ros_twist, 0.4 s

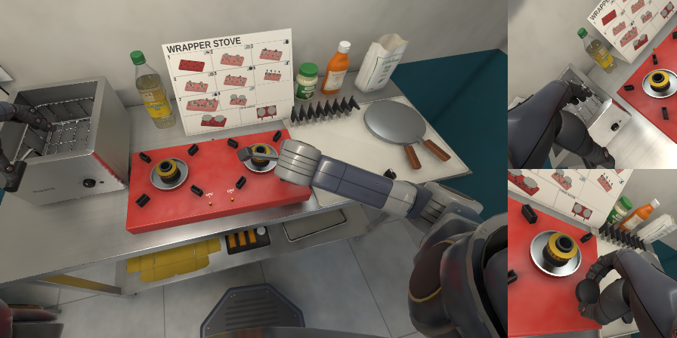R 437 -134 123, 1 -1 -100, 95 -30 2, 37, tips 15 20 124, 24 72 125, 6 73 125, -10 43 56, -22 42 51. L 422 381 312, 0 0 -100, -98 20 0, 96, tips 15 12 123, 21 -106 124, 4 -106 125, -13 -107 122, -28 -104 102. Base. Head -7 57. Camera 102 -7 666, 54 -7 -84, -12 -99 0

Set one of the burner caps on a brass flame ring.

right_twist: {linear: {x: 0.046, y: 0.265, z: 0.028}, angular: {x: 0.00, y: -0.01, z: 0.40}}
right_gripper: {position: 0.022}
right_thumb: {thumb_x: 0.000, thumb_y: 0.000, thumb_z: 0.000}
right_index: {index_x: 0.000, index_y: 0.000, index_z: 0.000}
right_middle: {middle_x: 0.000, middle_y: 0.000, middle_z: 0.000}
right_ring: {ring_x: 0.000, ring_y: 0.000, ring_z: 0.000}
right_little: {little_x: 0.000, little_y: 0.000, little_z: 0.000}
left_twist: {linear: {x: 0.000, y: 0.001, z: 0.000}, angular: {x: 0.00, y: 0.00, z: 0.00}}
left_gripper: {position: 0.096}
left_thumb: {thumb_x: 0.000, thumb_y: 0.000, thumb_z: 0.000}
left_index: {index_x: 0.000, index_y: 0.000, index_z: 0.000}
left_middle: {middle_x: 0.000, middle_y: 0.000, middle_z: 0.000}
left_ring: {ring_x: 0.000, ring_y: 0.000, ring_z: 0.000}
left_little: {little_x: 0.000, little_y: 0.000, little_z: 0.000}
cmd_vel: {linear: {x: 0.000, y: 0.000}, angular: {z: 0.000}}
head: {pan: 0.00, tilt: 0.00}
